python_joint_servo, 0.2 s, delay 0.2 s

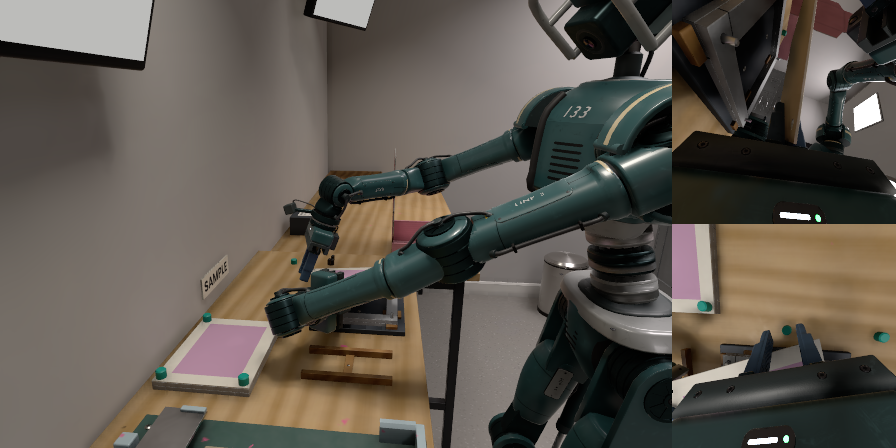R joints 62 23 -68 73 -129 73 31, 611 -117 77, 35 9 -93, 25 -97 0, 33. L joints 61 -3 -81 6 -31 105 -27, 480 -7 90, -51 -85 -14, -1 -15 99, 2. Torso joints 480. Base. Camera 416 832 482, 12 -95 -28, -99 -12 0
right.servo_j([1.074, 0.401, -1.179, 1.272, -2.244, 1.278, 0.541])
right.gripper.move(0.033)
left.servo_j([1.072, -0.045, -1.410, 0.110, -0.542, 1.831, -0.468])
left.gripper.move(0.002)
torso.move(0.480)
base.move(0.000, 0.000, 0.000)

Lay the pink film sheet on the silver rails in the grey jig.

right.servo_j([1.075, 0.402, -1.178, 1.272, -2.244, 1.278, 0.541])
left.servo_j([1.072, -0.043, -1.412, 0.123, -0.546, 1.835, -0.465])
left.gripper.move(0.000)
